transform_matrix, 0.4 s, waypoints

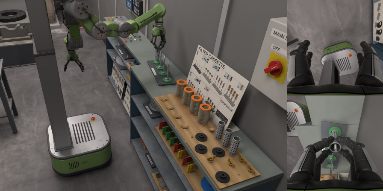R 625 -19 896, 2 -2 -100, 100 0 2, 5, tips 19 -10 147, 18 11 147, -18 13 147, -18 -11 147. L 74 433 575, 0 0 -100, 93 -36 0, 126, tips 18 74 147, 18 -74 147, -18 -74 147, -18 74 147. Base. Camera -84 -1524 1622, 31 76 -57, 93 -36 3
right matrix: 0.000 1.000 0.019 0.625 1.000 0.000 -0.018 -0.019 -0.018 0.019 -1.000 0.896; gripper: 0.005; thumb: 0.019 -0.010 0.147; index: 0.018 0.011 0.147; middle: -0.018 0.013 0.147; ring: -0.018 -0.011 0.147
left matrix: 0.363 0.932 0.002 0.074 0.932 -0.363 -0.003 0.433 -0.002 0.003 -1.000 0.575; gripper: 0.126; thumb: 0.018 0.074 0.147; index: 0.018 -0.074 0.147; middle: -0.018 -0.074 0.147; ring: -0.018 0.074 0.147
base: 0.000 0.000 0.000

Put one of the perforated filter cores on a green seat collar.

right matrix: -0.001 1.000 0.030 0.625 1.000 0.001 -0.014 -0.018 -0.014 0.030 -0.999 0.876; gripper: 0.003; thumb: 0.018 -0.009 0.146; index: 0.018 0.010 0.147; middle: -0.018 0.012 0.147; ring: -0.018 -0.010 0.147
left matrix: 0.363 0.932 0.003 0.073 0.932 -0.363 -0.003 0.433 -0.002 0.004 -1.000 0.575
